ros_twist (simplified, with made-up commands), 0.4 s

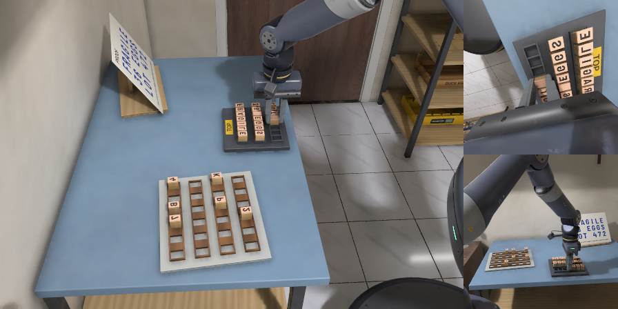R 563 -221 41, -1 1 -100, 94 33 -1, 21. Camera 406 643 698, 22 -71 -67, -96 -29 -1

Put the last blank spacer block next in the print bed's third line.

twist: {linear: {x: 0.000, y: 0.002, z: 0.000}, angular: {x: -0.01, y: -0.01, z: 0.00}}
gripper: {position: 0.031}
